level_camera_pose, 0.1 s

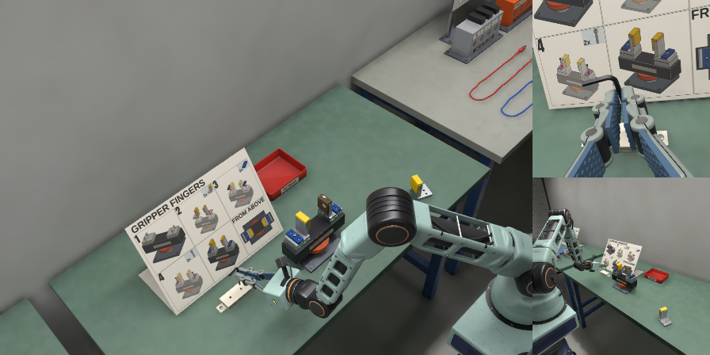R -143 1321 867, -75 39 53, 57 -1 82, 5. Base. Camera 1426, -4 73 68, 100 6 0
R464830467425539553557499582005 B500500500

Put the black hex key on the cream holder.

R464832467425542552557500582000
